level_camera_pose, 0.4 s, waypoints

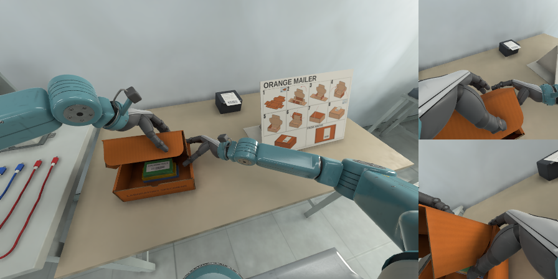R -88 432 341, -92 32 -24, -18 22 96, 96, tips 14 -12 123, 21 106 124, 4 106 125. L -132 328 307, 57 81 -14, 17 -28 -94, 77, tips 16 0 124, 21 -92 126, 4 -92 125. Base. Head -14 47. Camera 513, 0 73 68, 100 0 0
R478608335408532476482522596096t500500500i500500500m500500500 L467582327557581486517472406077t500500500i500500500m500500500 B500500500 E500500

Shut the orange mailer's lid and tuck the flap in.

R478608335409532475481522596096t502501500 L467583327557581485517470406075t498499500i500501500 B499500500 E499500
